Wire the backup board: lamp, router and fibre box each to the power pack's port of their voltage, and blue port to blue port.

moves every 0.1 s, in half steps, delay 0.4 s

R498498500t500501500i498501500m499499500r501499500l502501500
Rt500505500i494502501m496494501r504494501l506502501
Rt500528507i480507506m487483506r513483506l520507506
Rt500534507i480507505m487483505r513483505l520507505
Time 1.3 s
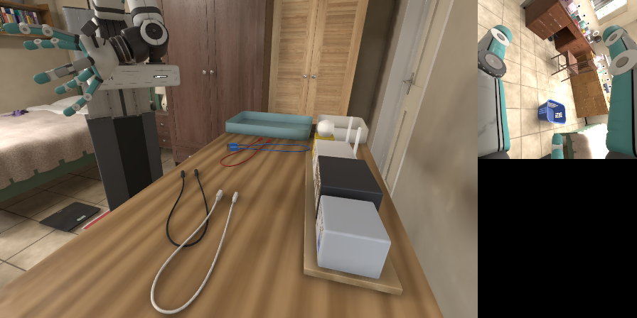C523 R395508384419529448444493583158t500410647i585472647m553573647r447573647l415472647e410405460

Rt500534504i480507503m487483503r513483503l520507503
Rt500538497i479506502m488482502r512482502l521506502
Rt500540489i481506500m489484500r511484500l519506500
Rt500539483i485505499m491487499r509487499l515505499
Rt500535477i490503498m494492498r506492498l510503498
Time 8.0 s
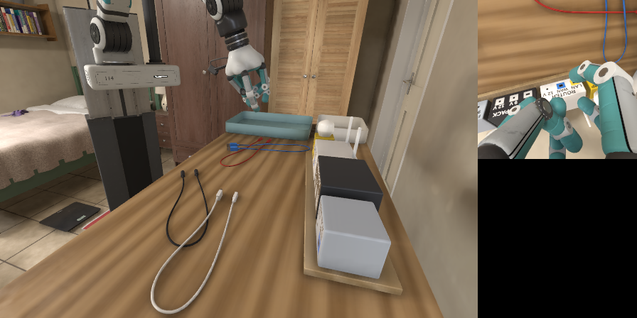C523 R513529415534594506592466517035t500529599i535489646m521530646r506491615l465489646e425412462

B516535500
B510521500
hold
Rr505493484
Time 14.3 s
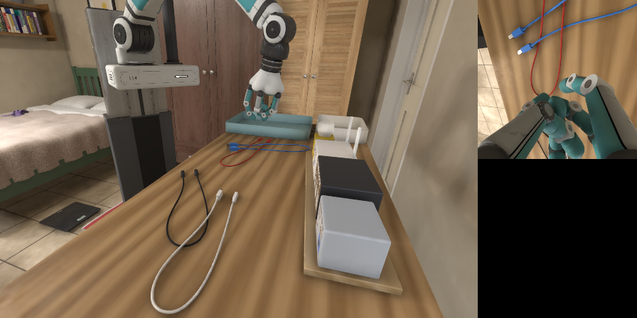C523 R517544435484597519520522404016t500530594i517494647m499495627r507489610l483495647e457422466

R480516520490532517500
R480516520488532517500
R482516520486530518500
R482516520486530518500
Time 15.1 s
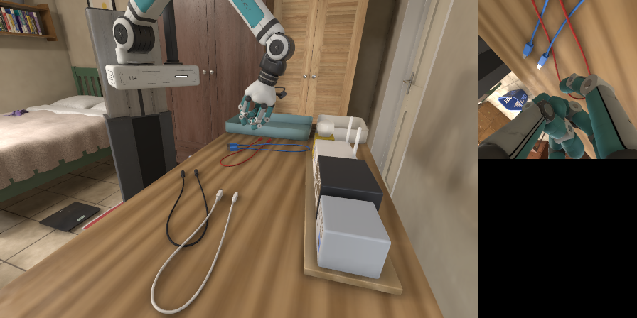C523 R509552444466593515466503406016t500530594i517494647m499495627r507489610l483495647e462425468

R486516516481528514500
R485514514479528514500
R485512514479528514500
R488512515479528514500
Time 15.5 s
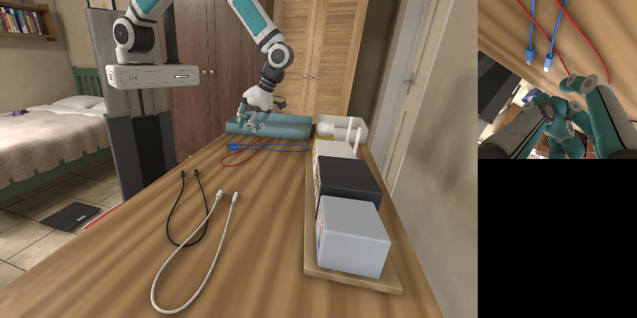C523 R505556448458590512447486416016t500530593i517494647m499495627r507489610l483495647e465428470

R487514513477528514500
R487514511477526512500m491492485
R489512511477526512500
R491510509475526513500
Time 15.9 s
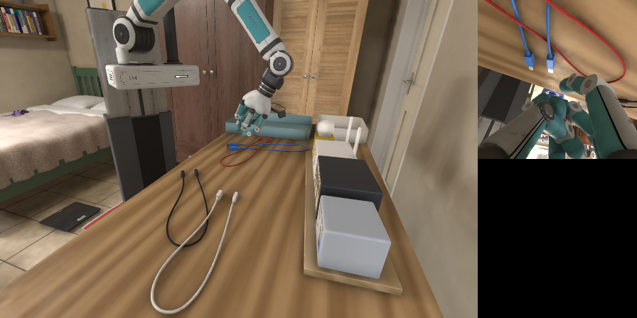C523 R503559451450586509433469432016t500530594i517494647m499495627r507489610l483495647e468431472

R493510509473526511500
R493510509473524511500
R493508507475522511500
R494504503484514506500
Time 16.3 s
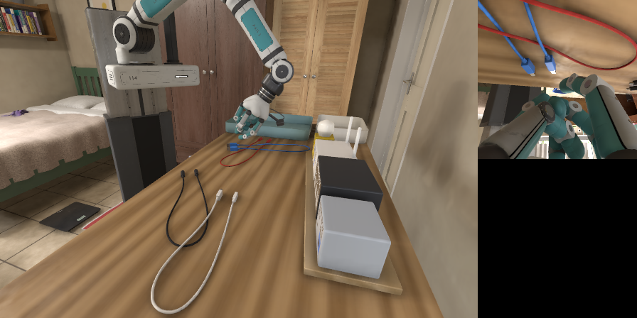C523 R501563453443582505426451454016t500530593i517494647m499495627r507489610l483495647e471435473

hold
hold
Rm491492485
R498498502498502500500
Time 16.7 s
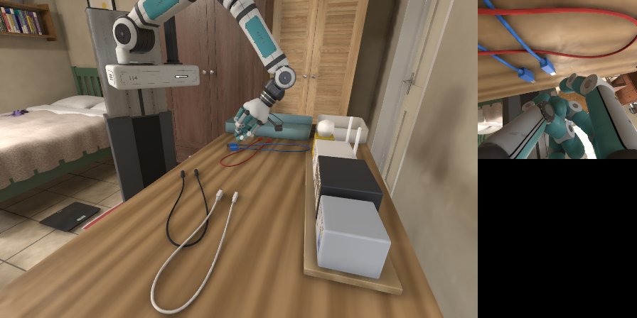C523 R500565455438578501424440475016t500530593i517494647m499495627r507489610l483495647e474439475

R496502502490508503500
R496504502481516506500
R496504502481516506500
R498504502484512506500
R498500502490508503500
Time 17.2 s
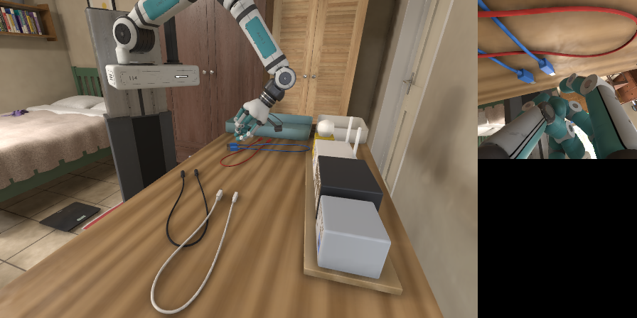C523 R499565455437578500424439478016t500530592i517494647m499495627r507489610l483495647e475439475

hold
R496498500
Rm491492485
R496502500
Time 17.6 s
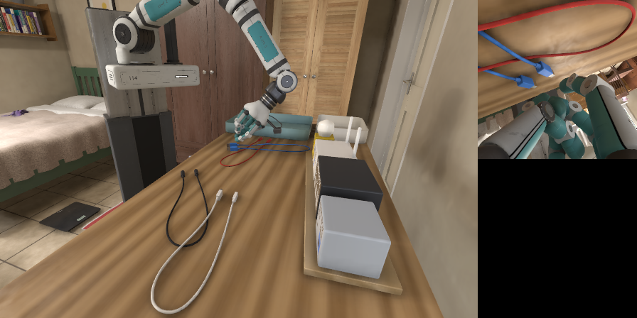C523 R499566455433575497426433495017t500530593i517494647m499495627r507489610l483495647e476442476

R494516505
R495534509
R495540509500502500500
R496534504
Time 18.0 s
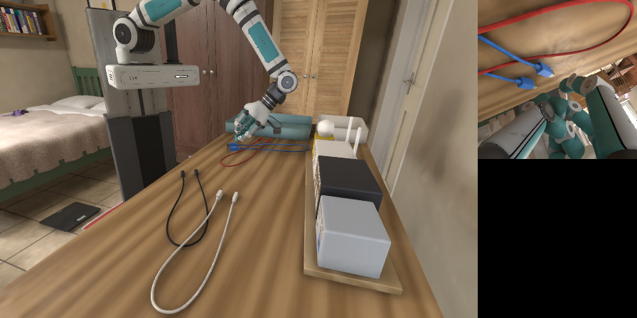C523 R499566455433574497426433497017t500530593i517494647m499495627r507489610l483495647e477442476

R496526500
R496518500
hold
R498500502r505495484
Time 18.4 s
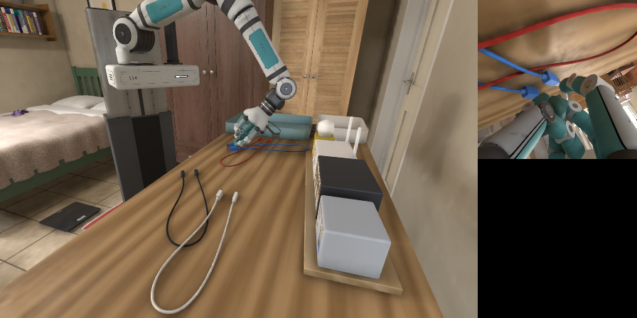C523 R499572456433574497426433497017t500530593i517494647m499495626r507489610l483495647e479446476

hold
hold
Ri492503499l508503499
Ri483506490l517505490
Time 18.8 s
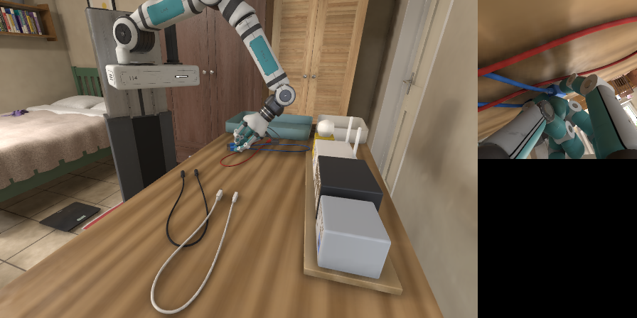C523 R498577456433574498426433498017t500530593i517494647m499495626r507489610l483495647e480449476

Ri483505489l517505489
Ri483504489l517505489
Ri482501488l518502488
Ri482499488l518500488
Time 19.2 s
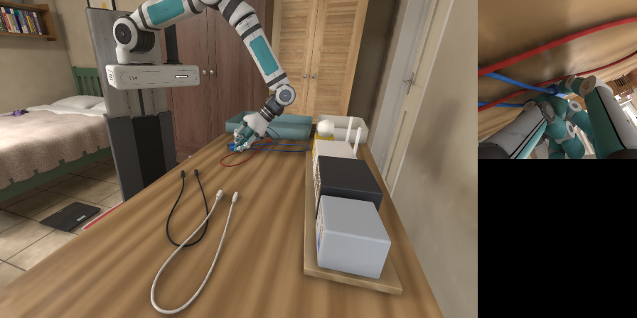C523 R498577457433574498426433498017t500531593i514496646m499495626r507489610l486496647e480449476

Rm491492485
hold
hold
R500484500502494496500
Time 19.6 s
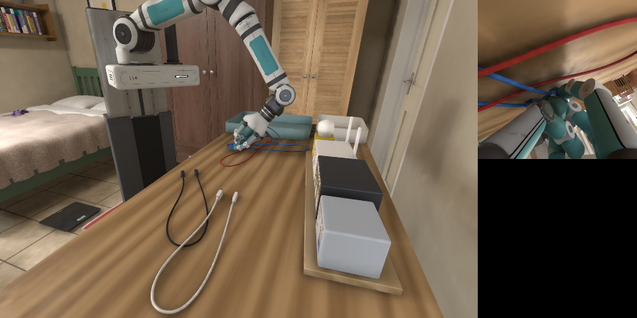C523 R498577457433574498426433498017t500530593i512499644m499494626r507489610l488499644e480449476

R502468502503486492500
R506462503505476487500
R509464505507470485500
R515466507506468483500
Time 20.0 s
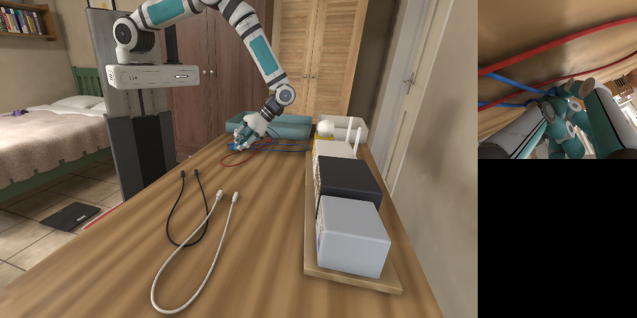C523 R498576457433574498426433497017t500531592i511498644m499494626r507489610l488498644e480449476

R517466506506468483500
R519466506506468483500
R521468506506468483500
R523468508506468483500
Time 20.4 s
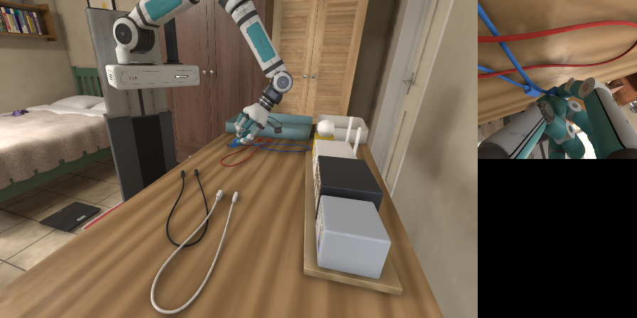C523 R501569457442581489422441481017t500531593i511498644m499494626r507489609l488498644e476440479

R523470508506468483500
R525470507506468483500
R525472507506468483500
R525474505506466481500
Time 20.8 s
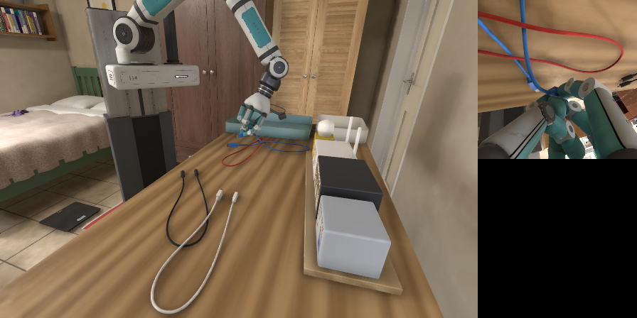C523 R506563458456588481422452459017t500531592i511498644m499494626r507489610l488498644e471430483

R523474506508466481500
R523476506508468483500
R523478506506468483500
R521480506506468483500
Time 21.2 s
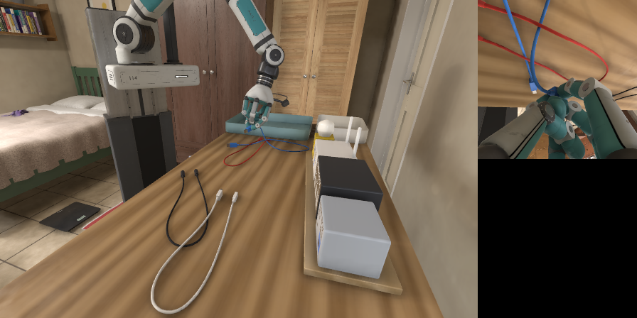C523 R513557459473593476429464439017t500531593i511498644m499494626r507489609l488498644e465422487

R517482504506468483500
R512484503506468481500
R510488503506468481500
R506490503506470483500
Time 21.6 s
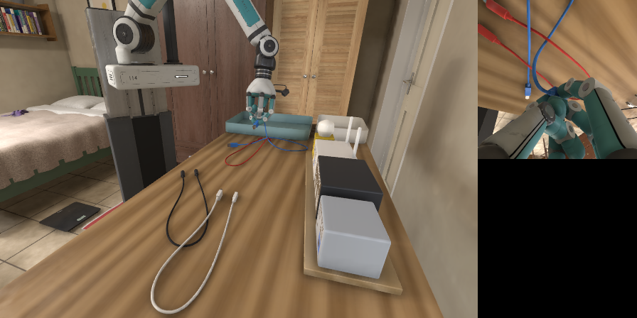C523 R519553461491597477443476422017t500531592i511498644m499494626r507489609l488498644e459415488

R504492502507474485500
R502496500505478489500
R498498500505484491500
R498498500504492496500
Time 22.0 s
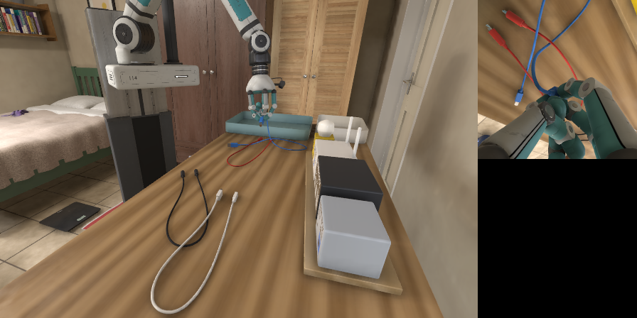C523 R522550461509598481461486409017t500531592i511498644m499494626r507489609l488498644e454411488

hold
R496498500
hold
hold
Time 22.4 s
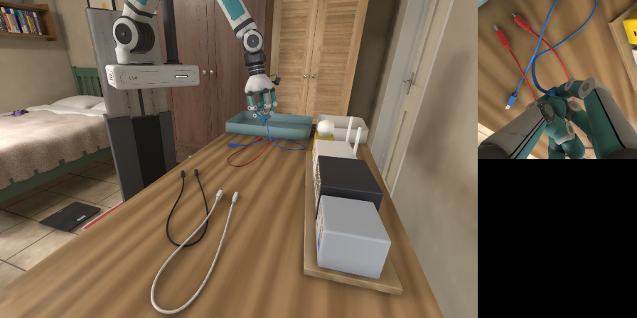C523 R523550462518597487474492404017t500531592i511498644m499494626r507488609l488498644e451409486

hold
B501498500
B505493500
B510486500
B516479500
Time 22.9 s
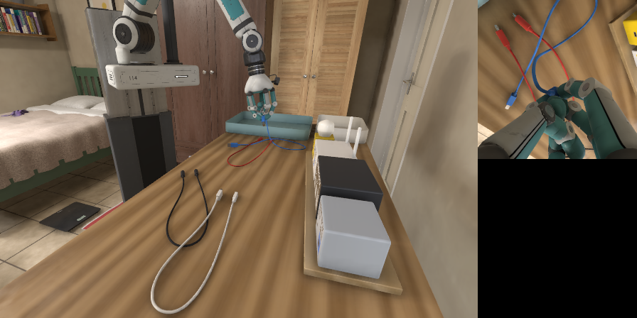C523 R523550461518597487474492404018t500531592i511498644m499494626r507489609l488498644e450409486

B521472500
B525465500
B529459500
B533455500
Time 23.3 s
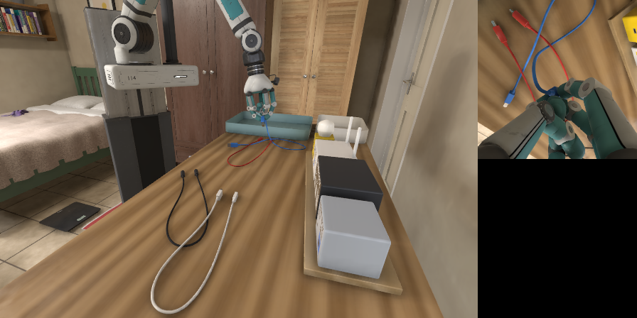C523 R522550459518597487474492404018t500531593i511498644m499494626r507488609l488498644e449409483

B536451500
B539447500
B540444500
B541443500
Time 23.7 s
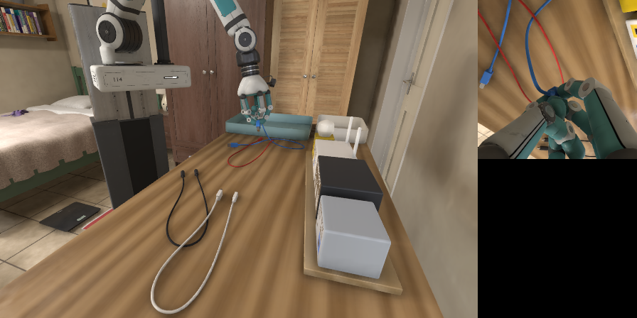C523 R516550442518597487474492404018t500531592i511498644m499494626r507488609l488498644e443409466

B542443499
B542443500
B540444500
B538447500
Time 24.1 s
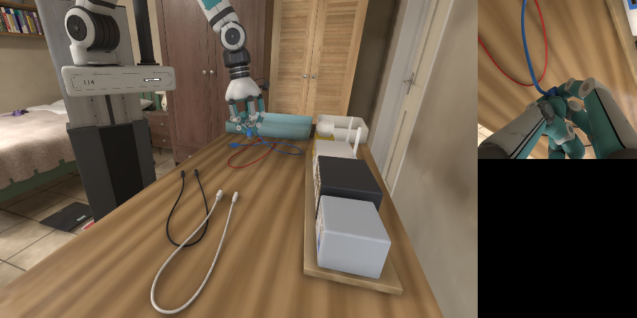C523 R507550415518597487474492404018t500531593i511498644m499494626r508488609l488498644e434409440

B536450500
B534454500
B530459500
B526465500
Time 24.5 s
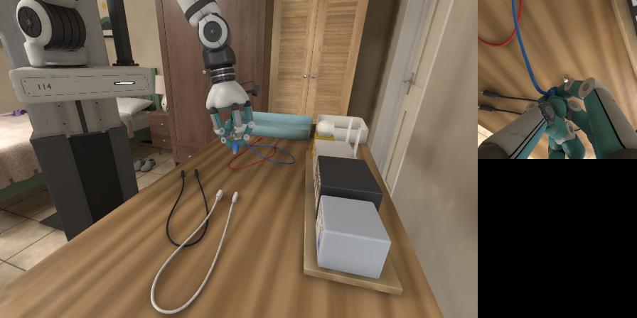C523 R499550390518597487474492404018t500531592i511498644m499494626r507488609l488498644e424409411

B521472500
B516478500
B510485500
B505492500
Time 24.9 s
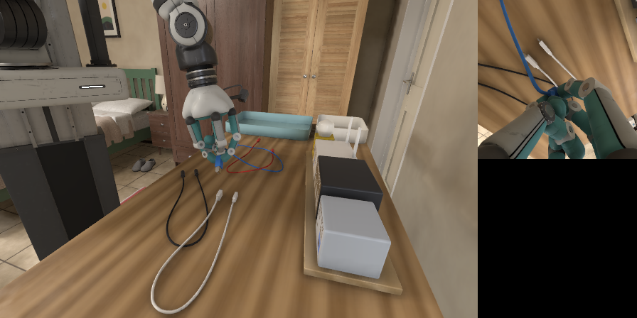C523 R489550363518597487474492404018t500531592i511498644m499494626r508488609l488498644e416409388

hold
hold
hold
hold
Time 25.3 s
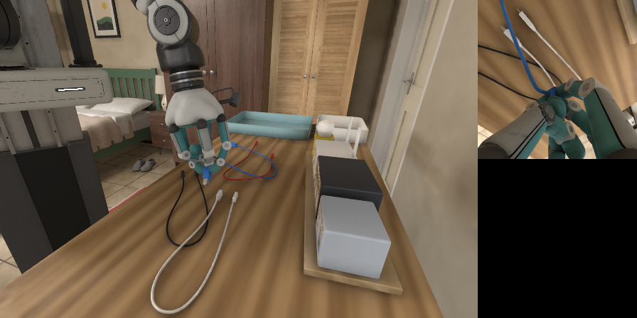C523 R485550352518597487474492404018t500531591i511498644m499494626r507488609l488498644e412409377

R496496498502498498500
R498490498505494487500
R501482494508488479500
R503480490508488477500
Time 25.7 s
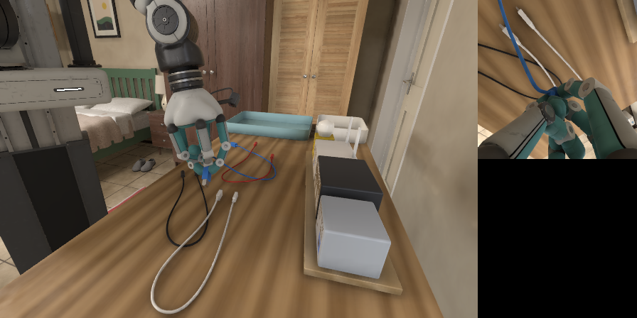C523 R485550352518597487474492404018t500531592i511498644m499494626r507488609l488498644e412409376

R505482487506490481500
R505486489506490483500
R507486487505490485500
R507486485505492485500
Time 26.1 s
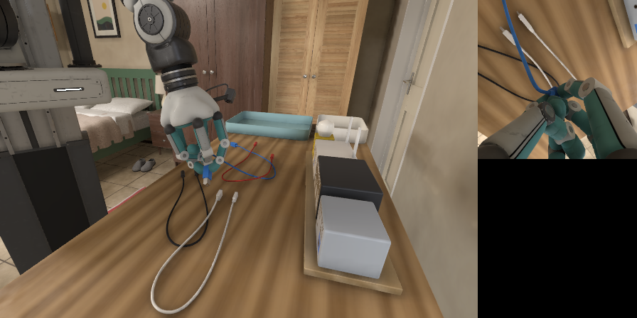C523 R485548351526596491478497403018t500531592i511498644m499494626r507488609l488498644e409407375

R509484485505492485500
R512482481506490483500
R516480476508488479500
R523476465507486475500
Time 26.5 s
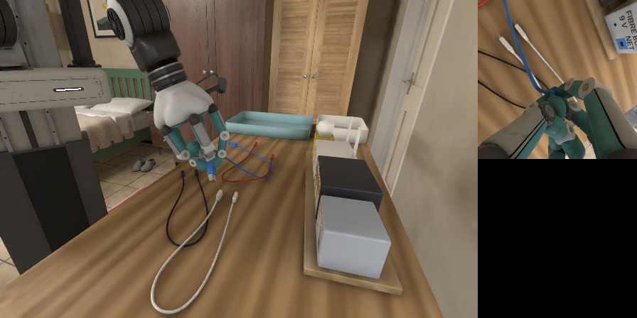C523 R487545348538592497485503401018t500531592i511498644m499494626r507488609l488498644e406406372

R530472457509484471500
R537468450511482469500
R539466446511482467500
R538468444511482467500
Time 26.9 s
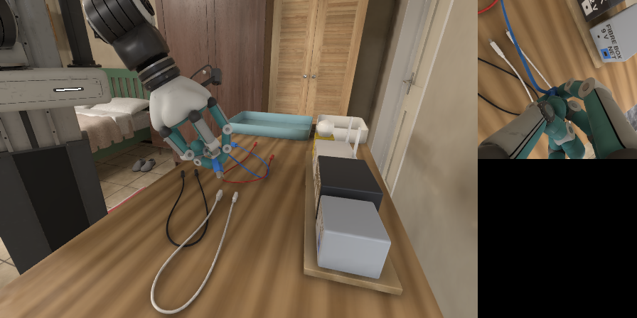C523 R491542344549587504492509401018t500531592i511498644m499494626r508488609l488498644e404406368

R537470446511482467500
R537472448511482469500
R537474450511482469500
R535476452511482469500
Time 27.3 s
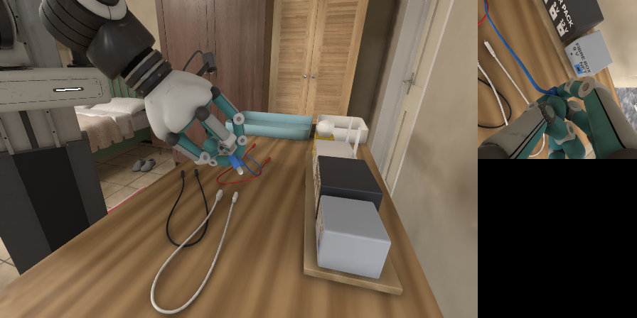C523 R499535334566574517507517402018t500531592i511498644m499494626r507488609l488498644e405409359

R531478455513482467500
R526482461513482467500
R523486467511484469500
R518488476511484471500
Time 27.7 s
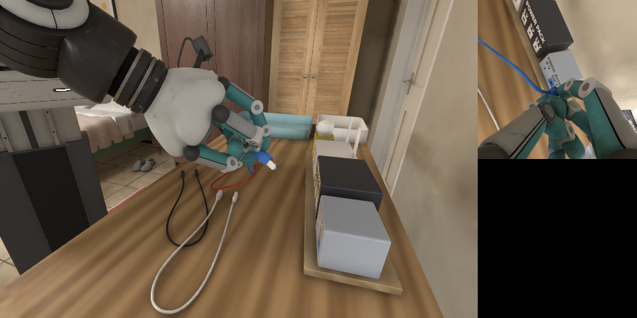C523 R508529323577555532525520405018t500531592i511498644m499493626r508488609l488498644e409418348

R510492483509486471500
R505496489508488477500
R501496494506492483500
R498496498505496489500
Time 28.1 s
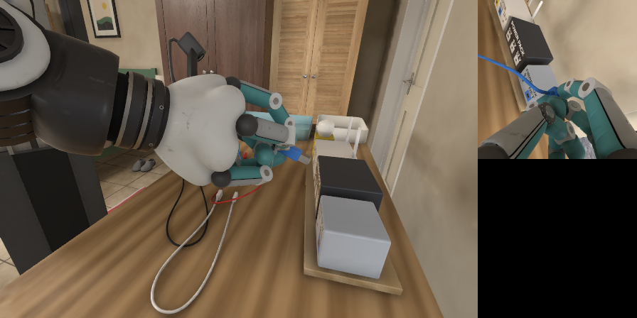C523 R514525316582536545540521411018t500531591i511498644m499494626r507488609l488498644e413431337

R496498500502498496500
hold
hold
hold
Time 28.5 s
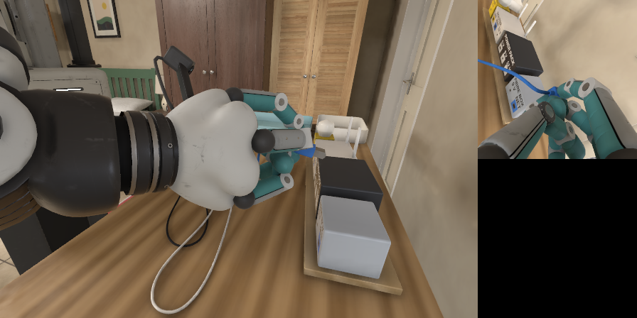C523 R517524312581516556553518417018t500531592i511498644m499493626r508488609l488498644e416442331

R496502500
R496512502e502518500
R496526500e500532500
R498538500e502544500
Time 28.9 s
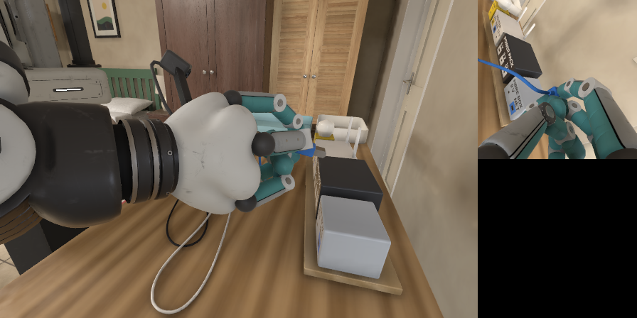C523 R517524312581515556554517418018t500531591i511498644m499493626r507488609l488498644e416443330

R498546500e504550498
R498550502e504552498
R496544500e502548498
R496538500e500544500
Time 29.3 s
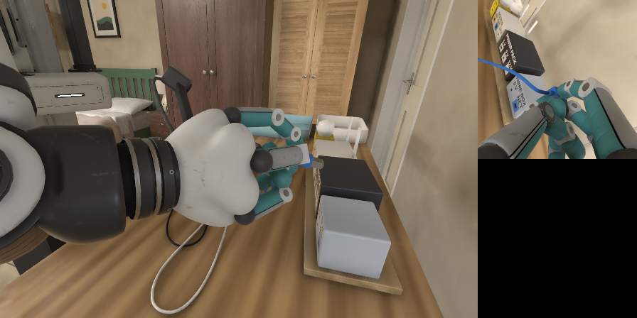C523 R517528312581515556554517418018t500531592i511498644m499493626r508488609l488498644e416446330

R496540500e500546500
R498542500e502548500
R498540500e502546500
R498538500e500544500
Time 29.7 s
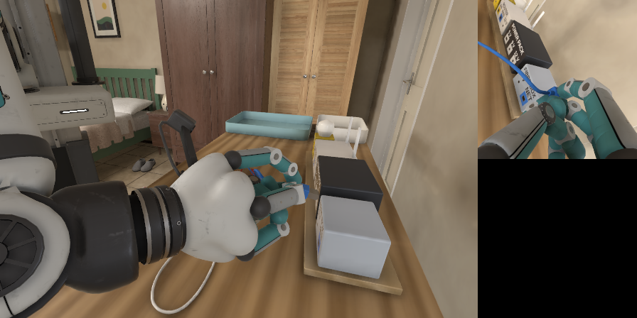C523 R517539312581515556554517418018t500531591i511498644m499493626r507488609l488498644e417456330

R496540502e500544500
R496540500e500544500
R498540500e502546500
R498540500e502546500
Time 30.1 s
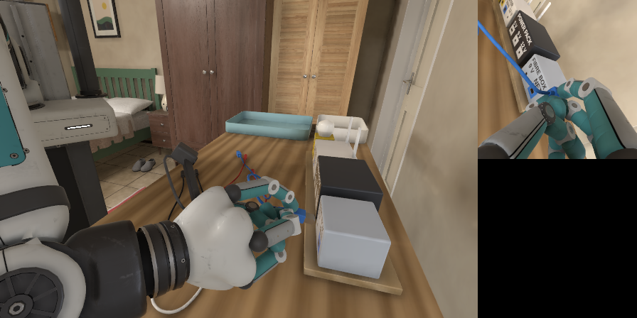C523 R517548312581515556554517418019t500531592i511498644m499493626r508488609l488498644e417466330

R498536500e500542500
R496526500e498536502
R496512500
hold
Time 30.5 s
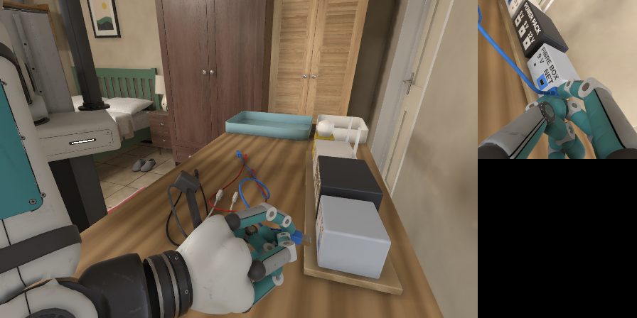C523 R517558312581515556554517418018t500531592i511498644m499493626r508488609l488498644e416475330

R498498500
hold
hold
hold
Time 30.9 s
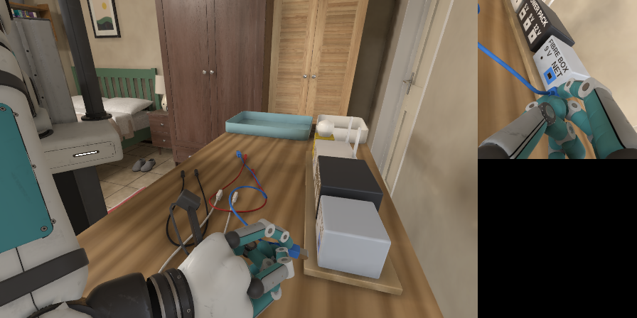C523 R517562312581515556554517418019t500531591i511498644m499493626r508488609l488498644e416482330

R504506522
R512516543
R517520550
R517518547
